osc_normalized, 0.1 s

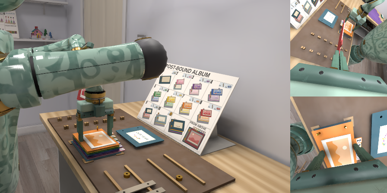R 399 -6 56, 1 -1 -100, 100 0 1, 92. L 465 315 193, -9 -74 -67, -95 -13 27, 1. Camera 111 -741 401, 53 81 -25, 84 -54 5

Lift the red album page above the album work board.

[0.000, 0.000, 0.000, 0.000, 0.000, 0.000, -0.67, -0.014, 0.001, 0.005, -0.017, 0.107, 0.046, 1.00]
